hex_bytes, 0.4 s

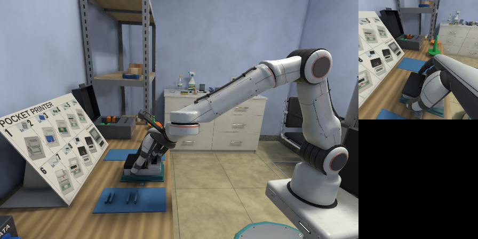R -144 369 633, -55 83 -3, -6 -1 100, 70, tips 22 4 177, 22 129 178, 9 62 102, -14 57 90, -31 56 81. Camera 426, 1 30 95, 100 -4 0

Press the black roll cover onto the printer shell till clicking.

8407FE79F8008008007E08008008008008008008008018107FB7FF8168017F781F
